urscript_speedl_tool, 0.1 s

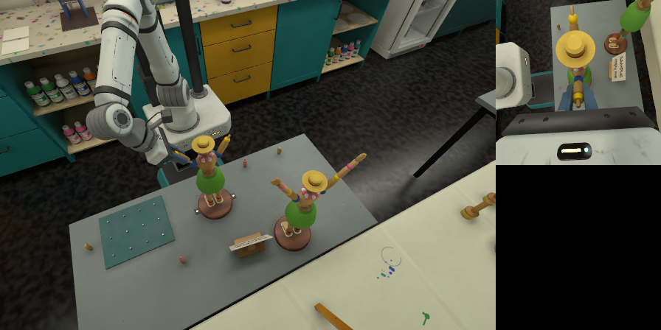R -186 579 433, 46 86 23, 44 0 -90, 18. Base. Camera 1662, 1 82 57, 100 -1 0

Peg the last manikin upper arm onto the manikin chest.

speedl(in_tool([-0.005, -0.003, 0.036, 0.00, 0.00, 0.00]), a=5)
rq_move(253)
set_base([0.000, 0.000, 0.00])
